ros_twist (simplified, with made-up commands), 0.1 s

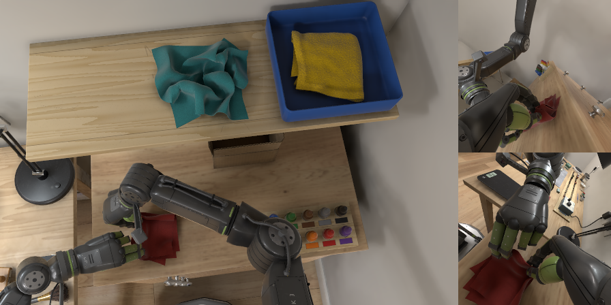R 478 41 50, -12 -20 -97, 7 98 -21, 1, tips 15 35 126, 24 50 126, 6 53 125, -10 43 56, -22 42 51. L 409 51 50, 21 -50 -84, 5 86 -50, 4, tips 15 -41 125, 23 -66 125, 8 -54 128, -10 -43 56, -22 -42 51. Base. Camera 277 -144 1044, 31 -8 -95, -22 -98 1

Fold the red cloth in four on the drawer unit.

right_twist: {linear: {x: 0.014, y: 0.015, z: -0.016}, angular: {x: 0.00, y: 0.00, z: 0.00}}
right_gripper: {position: 0.000}
right_thumb: {thumb_x: 0.000, thumb_y: 0.000, thumb_z: 0.000}
right_index: {index_x: 0.000, index_y: 0.000, index_z: 0.000}
right_middle: {middle_x: 0.000, middle_y: 0.000, middle_z: 0.000}
right_ring: {ring_x: 0.000, ring_y: 0.000, ring_z: 0.000}
right_little: {little_x: 0.000, little_y: 0.000, little_z: 0.000}
left_twist: {linear: {x: 0.006, y: 0.008, z: -0.016}, angular: {x: 0.00, y: 0.00, z: 0.00}}
left_gripper: {position: 0.000}
left_thumb: {thumb_x: 0.000, thumb_y: 0.000, thumb_z: 0.000}
left_index: {index_x: 0.000, index_y: 0.000, index_z: 0.000}
left_middle: {middle_x: 0.000, middle_y: 0.000, middle_z: 0.000}
left_ring: {ring_x: 0.000, ring_y: 0.000, ring_z: 0.000}
left_little: {little_x: 0.000, little_y: 0.000, little_z: 0.000}
cmd_vel: {linear: {x: 0.000, y: 0.000}, angular: {z: 0.00}}
